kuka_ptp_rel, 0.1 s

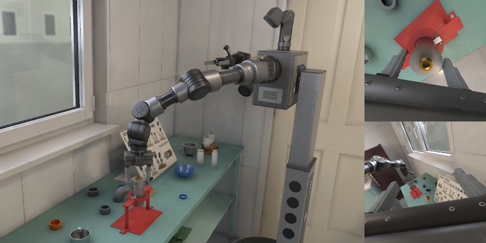R joints 53 25 -21 140 -65 -18 -75, 446 -17 610, 34 94 -7, 93 -35 -9, 110. L joints 81 66 -131 44 -48 30 -143, 391 763 181, 1 0 -100, -70 -71 0, 71. Torso joints 897. Camera -395 1822 779, 47 -84 -25, -87 -50 5

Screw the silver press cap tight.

R: PTP_REL {A1 -0.05, A2 0.05, A3 0.06, A4 -0.04, A5 0.03, A6 0.09, A7 -0.06}
L: PTP_REL {A1 -1.27, A2 0.15, A3 3.46, A4 -0.69, A5 -1.99, A6 -1.34, A7 9.69}
